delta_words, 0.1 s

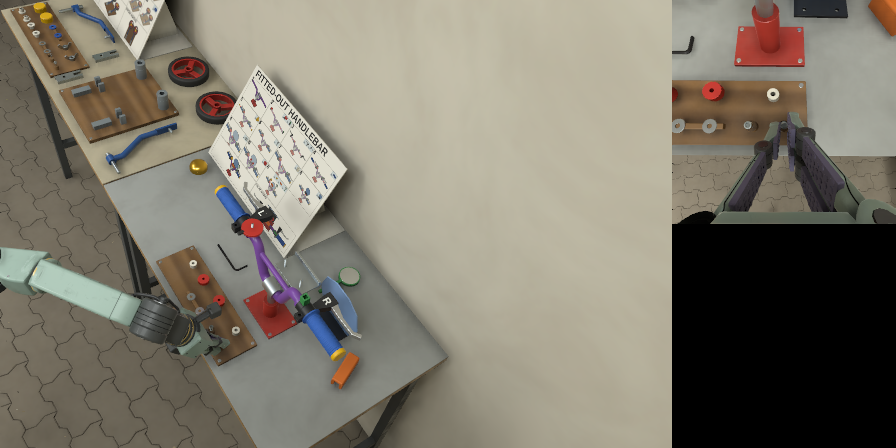R -98 1220 607, 41 87 28, 57 0 -82, 8. Base. Camera 1263, 11 78 62, 99 -14 0

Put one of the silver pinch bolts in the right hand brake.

R up 6 close 7 B500500500
